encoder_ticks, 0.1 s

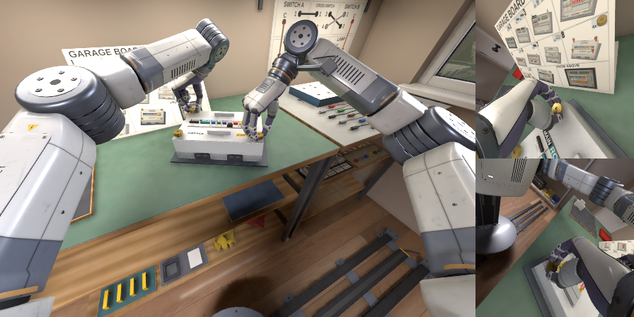R joints 97 29 -70 78 126 -97 -59, 510 -77 97, 0 1 -100, -48 88 1, 18, tips 15 30 125, 24 63 125, 6 63 125, -10 43 55, -22 42 51. L joints 109 6 -95 48 70 -112 101, 686 138 97, 0 0 -100, -35 -94 0, 18, tips 14 -29 124, 24 -62 125, 6 -62 125, -10 -43 56, -22 -42 51. Torso joints 466. Base. Head -2 41. Camera 134 -3 335, 75 -3 -66, -4 -100 0
3152,2380,1250,2939,3483,947,1381,18,15,30,125,24,63,125,6,63,125,-10,43,55,-22,42,51,3293,2122,966,2597,2841,776,3202,18,14,-29,124,24,-62,125,6,-62,125,-10,-43,56,-22,-42,51,466,0,0,2048,2024,2517

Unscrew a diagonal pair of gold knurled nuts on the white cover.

3158,2390,1243,2954,3477,968,1415,3,15,40,122,23,58,124,6,59,124,-10,44,55,-21,42,52,3295,2139,969,2629,2840,792,3183,3,16,-39,122,23,-58,124,6,-58,123,-10,-43,56,-21,-41,51,466,0,0,2048,2025,2517
